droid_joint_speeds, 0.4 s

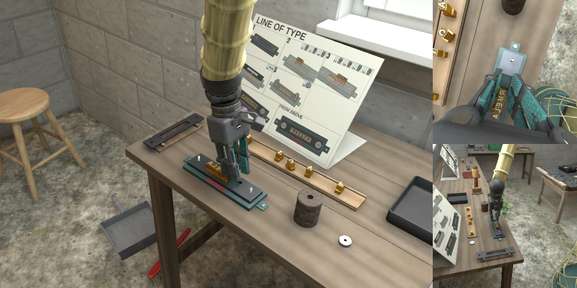R joints 119 32 19 104 101 43 -34, 708 -366 823, 0 -20 -98, -100 6 -1, 22. Torso joints 705. Base. Camera 150 -764 1416, 62 50 -61, 63 -77 0

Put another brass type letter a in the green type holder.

[0.11, -0.04, -0.14, -0.12, -0.39, -0.09, 0.01, 0.80, 0.000, 0.000, 0.000, 0.000]
